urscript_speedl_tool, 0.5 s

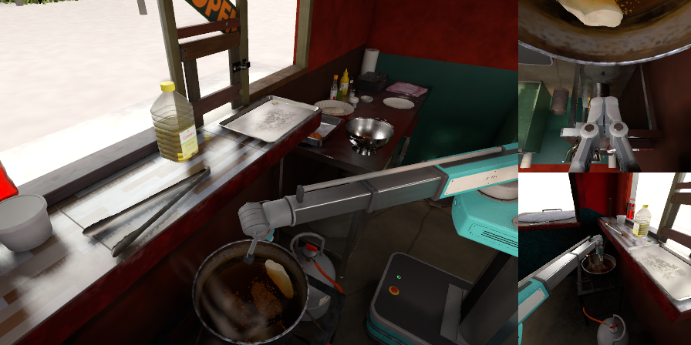R 31 706 644, 25 86 45, -90 3 44, 0. Camera 1628, 0 57 82, 100 0 0

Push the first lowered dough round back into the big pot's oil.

speedl(in_tool([-0.044, -0.003, -0.077, 0.00, 0.00, 0.00]), a=5)
rq_move(255)
